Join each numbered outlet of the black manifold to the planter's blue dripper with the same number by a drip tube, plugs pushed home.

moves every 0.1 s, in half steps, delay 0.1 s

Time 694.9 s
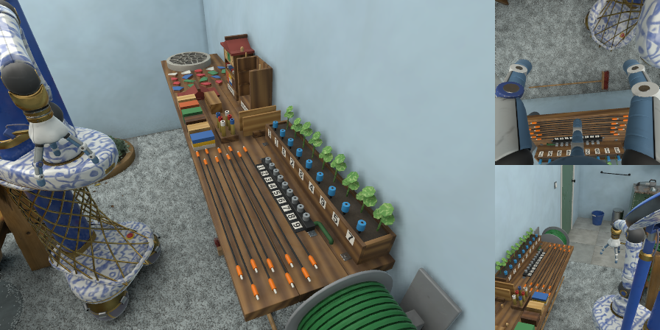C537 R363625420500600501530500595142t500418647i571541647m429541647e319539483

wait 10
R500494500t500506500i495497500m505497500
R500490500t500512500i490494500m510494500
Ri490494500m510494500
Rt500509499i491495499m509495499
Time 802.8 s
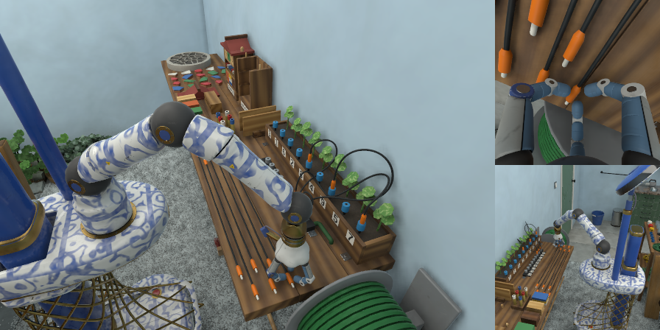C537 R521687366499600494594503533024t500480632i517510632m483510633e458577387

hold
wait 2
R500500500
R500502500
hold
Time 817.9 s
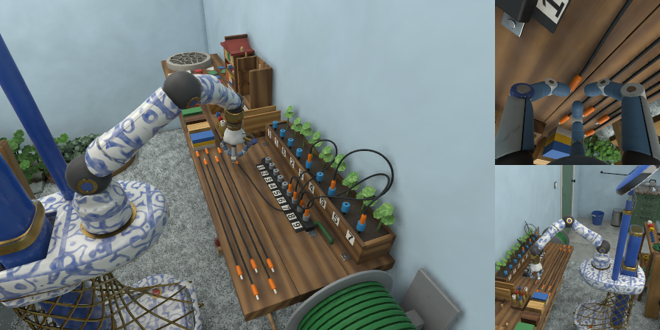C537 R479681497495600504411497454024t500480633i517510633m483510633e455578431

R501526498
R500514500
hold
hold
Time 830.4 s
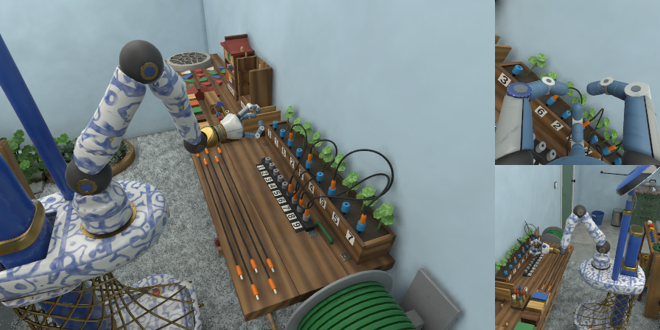C537 R502625482581493558554471421031t500476633i521512633m480512632e436555421

R487504403475450479500t500511494i486492491m514492491
R503510386470450483500t500501500i499500500m501500500
R514516374465452490500t500507496i490494494m510494494
R518518365459462498500t500497504i505503505m495503505
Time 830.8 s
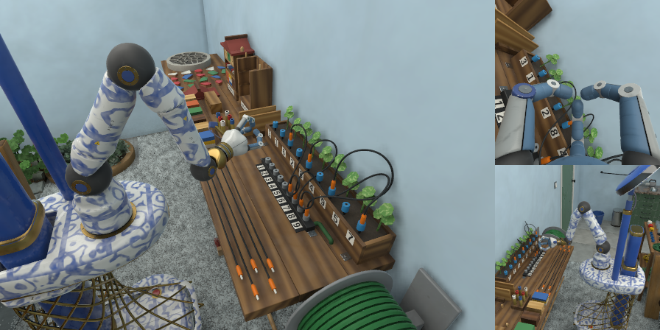C537 R499626462555497583571450451016t500482630i513508629m487508629e435553406

R519518363452474503500t500498502i504502503
R518516365446484505500
R519516367444492506500
R519516372441500507500
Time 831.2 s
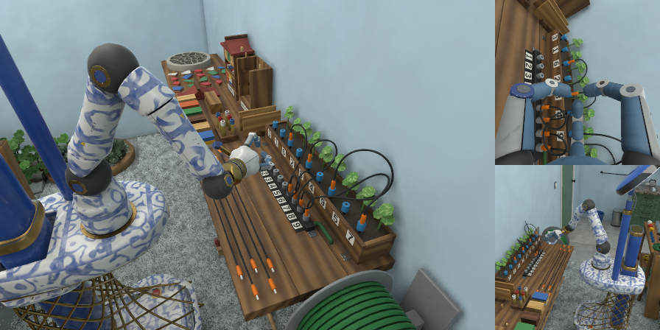C537 R502630435540527588579441483022t500480632i517509632m484509632e431550396

R519514376438504508500
R518512380438506510500
R520512381439506511500
R520514381440504514500
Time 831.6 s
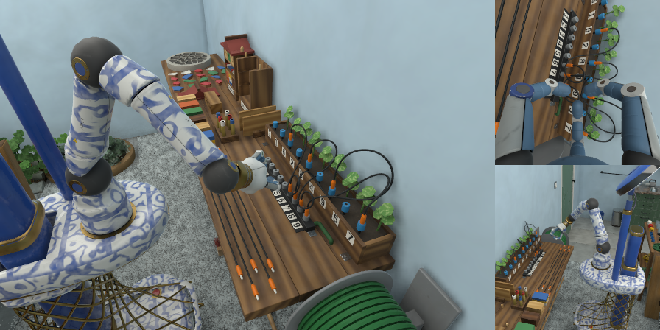C537 R506635409538563568582443506023t500480632i517510632m483510633e424547396

R520520381441502516500
R519536387441502521500
R518556398443502526500
R515578423446502530500
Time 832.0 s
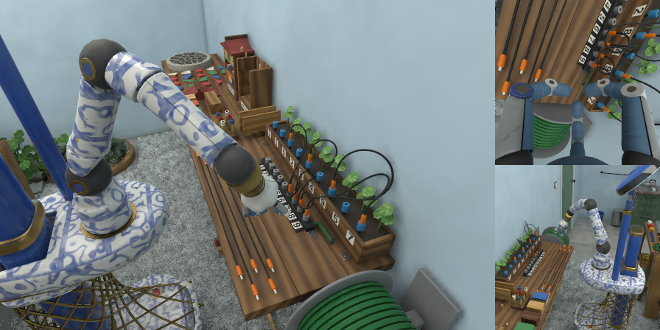C537 R509642385529589536589461525023t500480632i517510632m483510633e427548397

R511596450450502531500
R508600475452502530500e582560575
R506594492458502527500e580572596
R504580500472500517500e562568583
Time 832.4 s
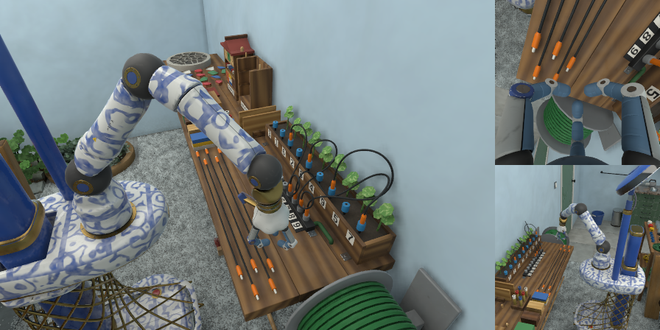C537 R510661374508600505594491532023t500480632i517510632m483510633e442558405

R500568500486500506500e541554553
R499550497495500502500e525536527
R500536500
R500518500
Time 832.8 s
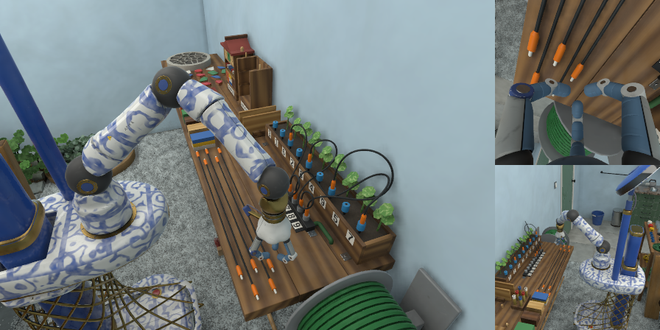C537 R510674374502600496595500532023t500480632i517510632m483510633e452569417

R501506498
hold
R500500500
R499502502499500502500
R496514509495500511500
